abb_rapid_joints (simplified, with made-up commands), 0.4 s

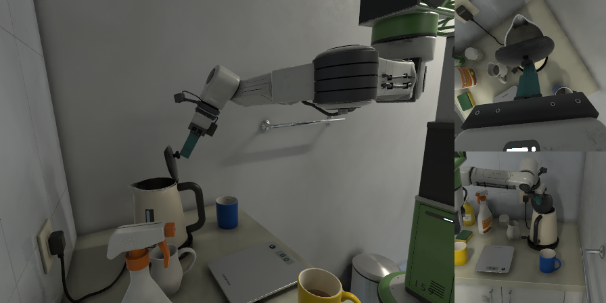R joints -25 89 92 118 120 79 -74, 859 -258 297, 46 -20 -86, -39 -92 0, 0. Torso joints 574. Camera 1043 422 444, -41 -89 -21, -90 43 -4
MoveAbsJ [-24.7,89.5,92.2,118.3,120.4,78.8,-74.1], v10, fine, tool0;
g_MoveTo 0.0;
Set_torso [574.4];

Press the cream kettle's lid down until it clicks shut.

MoveAbsJ [-19.8,89.2,92.2,105.7,118.9,75.0,-67.1], v150, fine, tool0;
